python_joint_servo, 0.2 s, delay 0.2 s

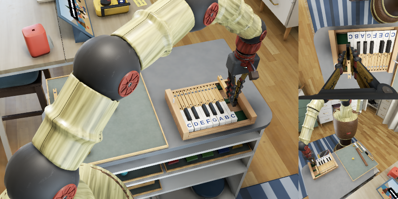R joints 42 50 25 58 1 48 -58, 579 -485 825, -1 2 -100, -28 96 2, 10. Torso joints 252. Base. Camera -278 -196 1754, 66 1 -75, 2 -100 1
arm.servo_j([0.727, 0.865, 0.429, 1.015, 0.011, 0.841, -1.018])
arm.gripper.move(0.010)
torso.move(0.252)
base.move(0.000, 0.000, 0.000)

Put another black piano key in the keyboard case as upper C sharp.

arm.servo_j([0.727, 0.874, 0.436, 1.013, 0.013, 0.821, -1.029])
arm.gripper.move(0.000)
